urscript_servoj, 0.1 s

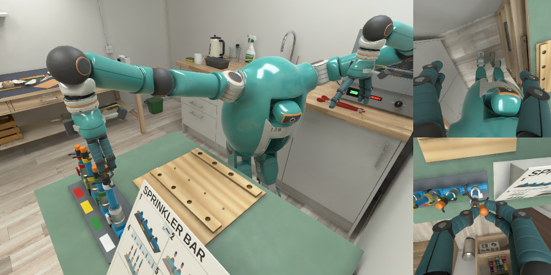R joints 79 97 -42 37 84 -112 -55, 352 -720 288, 7 4 -100, 95 31 8, 7, tips 0 -12 145, 12 12 146, -12 12 147. L joints 121 61 -64 114 -55 101 -3, 326 97 330, 0 0 -100, 0 -100 0, 126, tips 0 75 145, 12 -74 147, -12 -74 147. Torso joints 469. Base. Camera 828 -642 635, -79 31 -53, 36 93 2
servoj([1.3772, 1.6884, -0.7243, 0.6543, 1.4705, -1.9569, -0.9570]) # right
rq_move(241) # right
set_thumb([0.000, -0.012, 0.145]) # right
set_index([0.012, 0.012, 0.146]) # right
set_middle([-0.012, 0.012, 0.147]) # right
servoj([2.1178, 1.0567, -1.1102, 1.9939, -0.9683, 1.7655, -0.0541]) # left
rq_move(0) # left
set_thumb([0.000, 0.075, 0.145]) # left
set_index([0.012, -0.074, 0.147]) # left
set_middle([-0.012, -0.074, 0.147]) # left
set_torso([0.469])
set_base([0.000, 0.000, 0.0000])

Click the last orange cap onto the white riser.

servoj([1.3753, 1.6902, -0.7278, 0.6630, 1.4652, -1.9494, -0.9531]) # right
rq_move(255) # right
set_thumb([0.000, -0.006, 0.143]) # right
set_index([0.012, 0.006, 0.144]) # right
set_middle([-0.012, 0.005, 0.144]) # right
servoj([2.1168, 1.0560, -1.1107, 1.9924, -0.9685, 1.7654, -0.0554]) # left
